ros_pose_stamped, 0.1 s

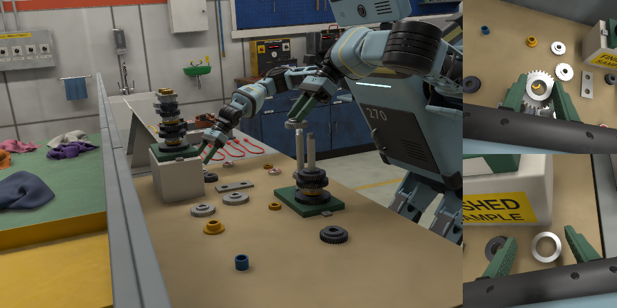R 651 -384 62, 69 16 -71, 23 -97 0, 74. L 469 73 267, 70 0 -71, 0 -100 1, 39. Base. Camera 969 1089 475, -28 -92 -26, -95 31 -8
right_pose: {position: {x: 0.6515, y: -0.3836, z: 0.0619}, orientation: {x: -0.917, y: -0.107, z: -0.381, w: 0.045}}
right_gripper: {position: 0.0743}
left_pose: {position: {x: 0.4694, y: 0.0725, z: 0.2669}, orientation: {x: 0.925, y: 0.003, z: 0.381, w: 0.004}}
left_gripper: {position: 0.0394}
base: {forward: 0.0000, left: 0.0000, turn_left: 0.000}

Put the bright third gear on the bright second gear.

right_pose: {position: {x: 0.6521, y: -0.3857, z: 0.0579}, orientation: {x: -0.918, y: -0.103, z: -0.381, w: 0.044}}
left_pose: {position: {x: 0.4399, y: 0.0367, z: 0.2679}, orientation: {x: 0.924, y: 0.002, z: 0.381, w: 0.004}}
left_gripper: {position: 0.0265}
